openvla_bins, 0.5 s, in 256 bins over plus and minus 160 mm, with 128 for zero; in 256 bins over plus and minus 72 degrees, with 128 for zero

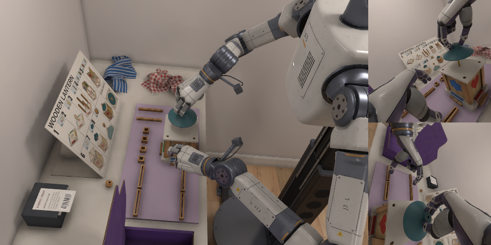R -1 -46 1088, -36 50 79, -66 46 -60, 21, tips 15 27 124, 24 63 125, 6 63 125, -10 40 62, -20 38 55. L 3 126 1040, -23 30 93, 83 55 3, 82, tips 15 2 124, 24 -95 125, 7 -95 125, -10 -40 66, -21 -39 60. Base. Camera 997, 8 -69 -72

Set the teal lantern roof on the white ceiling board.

127 135 135 126 129 127 17 128 128 128 128 128 128 128 128 128 128 128 128 128 128 128 128 128 128 128 128 128 217 128 128 128 128 128 128 128 128 128 128 128 128 128 128 128 128 128 128
